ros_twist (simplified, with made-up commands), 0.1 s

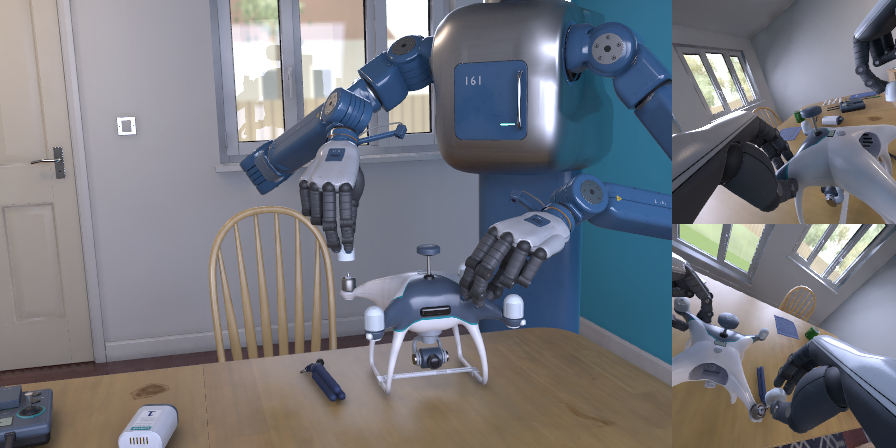R 659 -108 1000, 1 0 -100, 96 29 1, 21, tips 21 44 177, 34 87 178, 9 86 178, -14 57 91, -31 56 83. L 656 167 921, 39 -36 -85, -90 4 -43, 26, tips 21 -42 176, 34 -92 178, 9 -86 178, -14 -60 82, -31 -58 74. Camera 1795 621 1283, -82 -54 -18, -54 84 -4

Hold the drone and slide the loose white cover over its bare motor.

right_twist: {linear: {x: -0.026, y: -0.011, z: -0.052}, angular: {x: 0.00, y: 0.00, z: 0.00}}
right_gripper: {position: 0.017}
right_thumb: {thumb_x: 0.000, thumb_y: 0.000, thumb_z: 0.000}
right_index: {index_x: 0.000, index_y: 0.000, index_z: 0.000}
right_middle: {middle_x: 0.000, middle_y: 0.000, middle_z: 0.000}
right_ring: {ring_x: 0.000, ring_y: 0.000, ring_z: 0.000}
right_little: {little_x: 0.000, little_y: 0.000, little_z: 0.000}
left_twist: {linear: {x: 0.000, y: 0.000, z: 0.000}, angular: {x: 0.00, y: 0.00, z: 0.00}}
left_gripper: {position: 0.012}
left_thumb: {thumb_x: 0.000, thumb_y: 0.000, thumb_z: 0.000}
left_index: {index_x: 0.000, index_y: 0.000, index_z: 0.000}
left_middle: {middle_x: 0.000, middle_y: 0.000, middle_z: 0.000}
left_ring: {ring_x: 0.000, ring_y: 0.000, ring_z: 0.000}
left_little: {little_x: 0.000, little_y: 0.000, little_z: 0.000}
